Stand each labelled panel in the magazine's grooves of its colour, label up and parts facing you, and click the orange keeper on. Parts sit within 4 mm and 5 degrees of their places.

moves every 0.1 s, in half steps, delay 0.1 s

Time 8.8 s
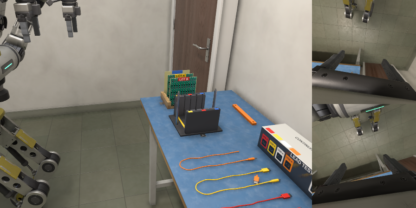C526 R381556498500600500488500599110e360525433 L401564558500600500488500599110e344528599

hold
L500502500
R500502500e502492496 Le501492504
Re502484493 Le501484507
Re505478491 Le500478510
Re505474491 Le500474510
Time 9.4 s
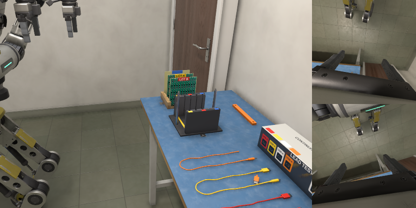C526 R381556498500600500488500599110e361523432 L401564558500600500488500599110e344525600

Re504470489 Le502470512
Re505470491 Le502470512
Re507472492 Le503472510
R500500500e507474492 L500500500e502474509
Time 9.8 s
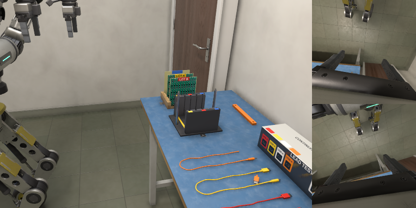C526 R381556498500600500488500599110e362516430 L401564558500600500488500599110e345519602

Re505478493 Le502478506
R500498500 L500498500
Re502492499 Le501492502
hold
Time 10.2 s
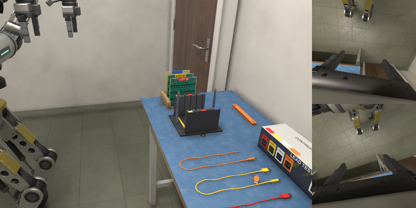C526 R381556498500600500488500599110e363513429 L401564558500600500488500599110e345515603

hold
hold
hold
B501500499
B506500492
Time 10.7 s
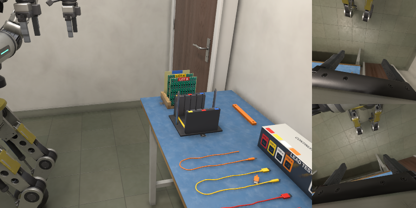C526 R381556498500600500488500599110e363513429 L401564558500600500488500599110e345515603

B515500480
B526499467
B535498455
R503502498 L503502498 B543498444
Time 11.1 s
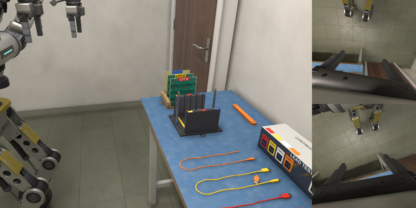C526 R387556493500600500495500600110e365513425 L411564552500600500495500600110e363515601

B550498436
B554497430
L503502498 B557496427
B558496425
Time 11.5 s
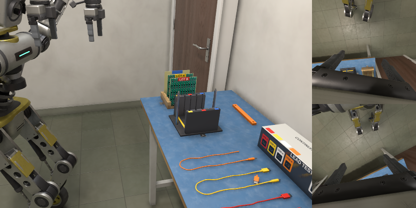C526 R405556479500600500515500599110e369513416 L440564532500600500515500599110e404515588

B557496426
B553496430
B548497437
B542497445
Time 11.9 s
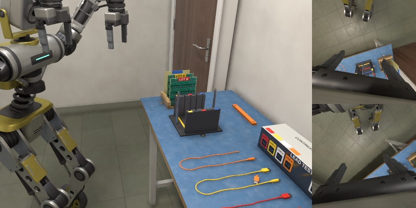C526 R420556460500600500536500593110e372513406 L466564503500600500536500593110e442515567

B535498455
L500498503 B526499467
B515500480
B506500493
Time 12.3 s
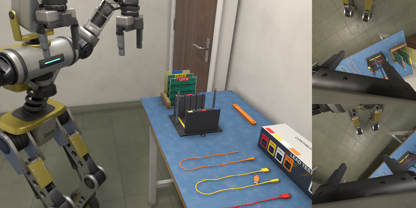C526 R427556447500600500548500588110e372513401 L478564485500600500548500588110e460515553

R498498504 B504500506
B509500518
B518501529
L504502502 B526501540
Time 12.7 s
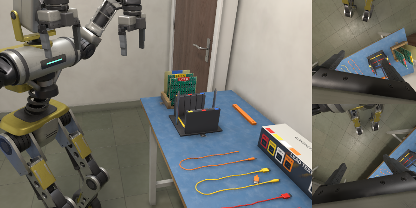C526 R431556447500600500545500589110e380513399 L481564486500600500545500589110e460515555

B532501550
B537502558
B541503565
B544503571
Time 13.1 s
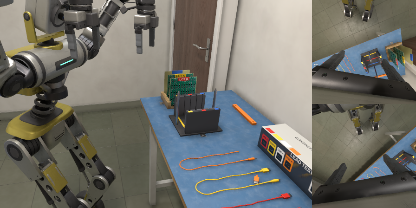C526 R451556450500600500531500595110e411513395 L495564497500600500530500595110e463515563

B546503576
R501500502 L498500501 B548503578
B548504578
B547504576
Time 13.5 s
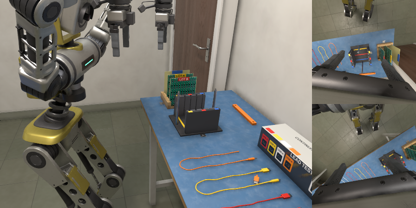C526 R479556461500600500508500600110e453513397 L510564516500600500508500600110e465515573

B545503573
B541502568
B537502561
B533502553
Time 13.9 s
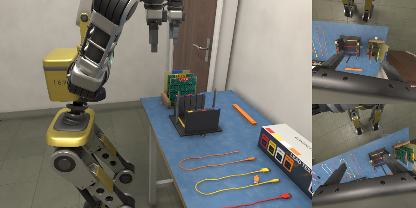C526 R503556476500600500486500599110e489513408 L521564537500600500486500599110e464515582

L500500500 B527501544
R499500498 B520501533
B513501522
B507500511
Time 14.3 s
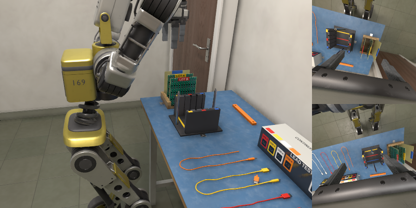C526 R514556487500600500474500597110e507513416 L525564549500600500474500597110e463515587

R499500498 L499498498
hold
hold
hold
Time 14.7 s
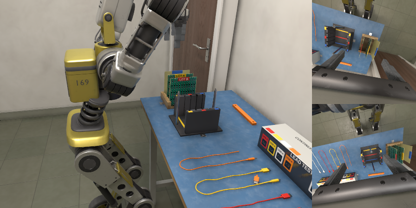C526 R515556487500600500473500596110e507513416 L525564550500600500473500596110e463515587

hold
hold
R505500483e512512486 L499510508500500500460e502512516
R513500464e521526468 L497524522500500500460e505528535
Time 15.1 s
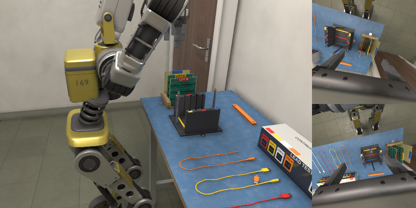C526 R515556486500600500473500596110e508514415 L525565551500600500473500596102e463516588

R527500438e515536445 L498546542500502500460e505546555
R535500413e504542428 L497562557500502500460e496552559
R538500400e496548421 L494570566500500500462
R538500398e491550425 L494574566500502500500e487560557
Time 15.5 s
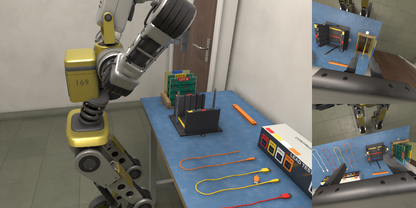C526 R522556469500600500473500596110e510523401 L524577562500600500474500596024e462526600

R540500396e489552432 L495580561
R541500398e488554438 L497586554
R540500396e478548443 L497588538502502499500e496558537
R542500395e454528449 L497586525
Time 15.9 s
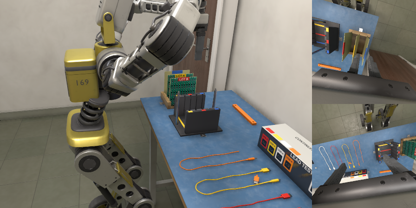C526 R531556447500600501473499596110e507534387 L523595574500600500475500597024e460539609

R539498402e440508461 L498568514
R526498433e457500478 L499542506
R512500473e482498494 L500520500
R505500496
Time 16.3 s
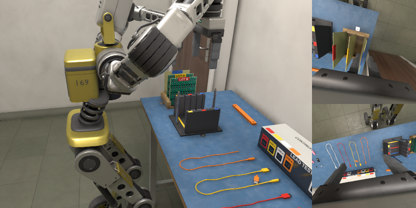C526 R536557433500600501473499596110e499536381 L523606575500600500476500597024e461544612

hold
hold
hold
hold
L500512500
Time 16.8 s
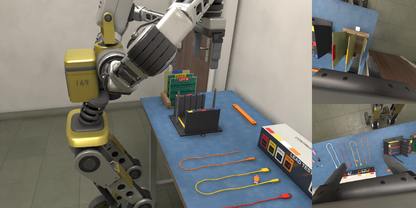C526 R537556433500600500473500596110e499535381 L523606575500600500476500597024e461544612

L500528500
L497554500e509532511
L497570500e513542513
L500572500
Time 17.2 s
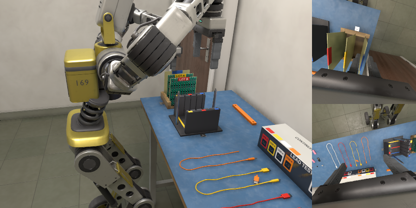C526 R537556433500600500473500596110e499535381 L523616575500600500476500597024e463550614

L502562499
L500546500
L500528500
L500512500
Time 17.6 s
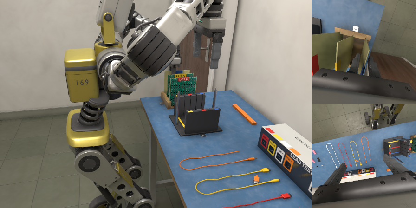C526 R537556433500600500473500596110e499535381 L523627575500600500476500597024e465554614

hold
L500500500
L500500500500500500476
hold
hold
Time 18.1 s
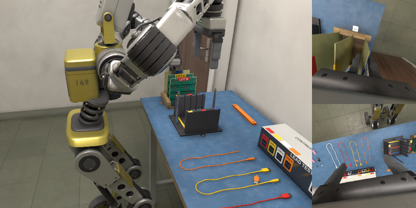C526 R537556433500600500473500596110e499535381 L523627575500600500476500597007e465554614

hold
hold
hold
L500484500
L500466500
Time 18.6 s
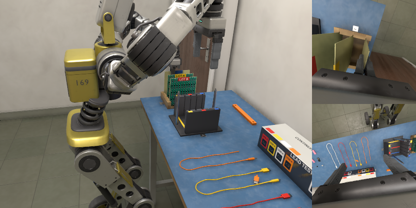C526 R537556433500600500473500596110e499535381 L523626575500600500476500597004e464553614

L501438502
L501416502
L500400500
L499394498
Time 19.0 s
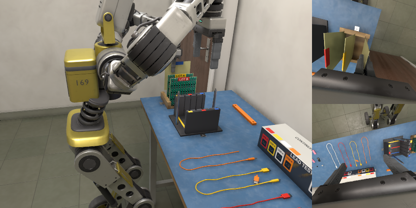C526 R537556433500600500473500596110e499535381 L523609575501600500476500597004e462549614

L499392498500498500500
L503394495500494500500e501458482
L514404476501480502500e516448469
L527418453501462502500e535444457
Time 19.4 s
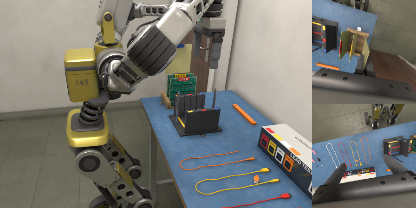C526 R536556433500600500473500596110e499535381 L524586573500600500469500595004e462540609

L539446430500448500500e548448448
L548474416500442500500e558454441
L550494409500440500500e563460434
L553500406499438498500e561466428
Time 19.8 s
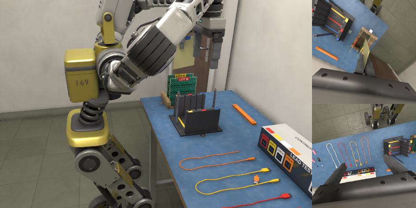C526 R537556433500600500473500596110e499535381 L534579556499600501433499574004e475530596

L552500408499436498500e557472424
L552500408499438498500e556478419
L552500408500438500500e554482413
L552502408500438500500e552488408
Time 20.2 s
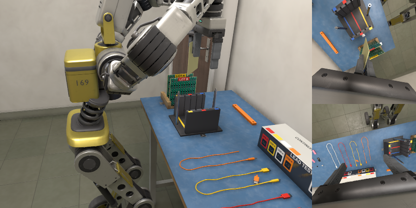C526 R537556433500600500473500596110e499535381 L545579536499600500407499536004e487524578

L552502408499438498500
L553500409499438498500
L553502409500442500500
L550512412502450499500
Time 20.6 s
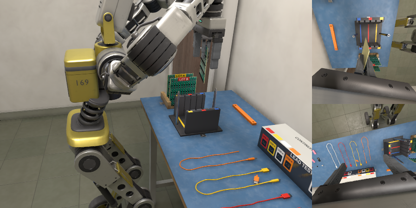C526 R537556433500600500473500596110e499535381 L556579516499600500400499490004e498526557

L541538426500468497500
L528562449499486498500
L516562475e517524479
L505544493
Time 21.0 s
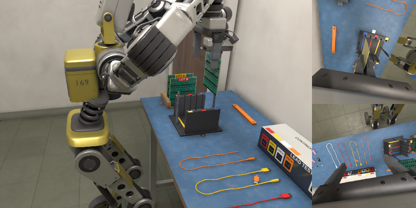C526 R537556433500600500473500596110e499535381 L563590504499600500403499475004e504533545

L500520500
L500506503
hold
hold
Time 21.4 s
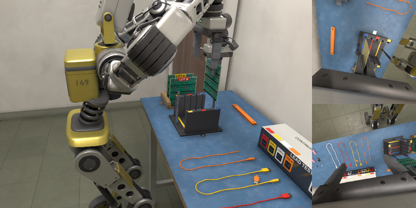C526 R537556433500600500473500596110e499535381 L563593504499600500403499476004e505534546

hold
L500512500
L498528501503500500500
L498534501
L500530500
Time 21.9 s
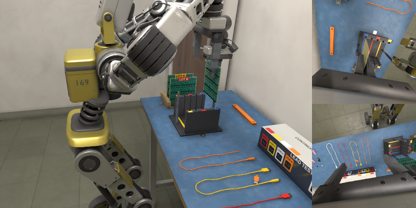C526 R537556433500600500473500596110e499535381 L563597504499600501403499476004e506535546

L500526500
L498526501
L501538502
L501556502e516530513
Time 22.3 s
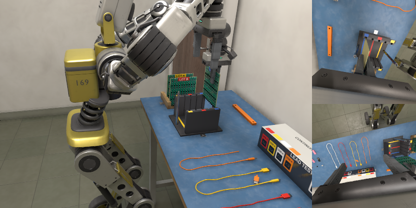C526 R537556433500600500473500596110e499535381 L563603504499600501403499476004e507537547

L500574500
R500500500 L500582500
L500574500
L500560500
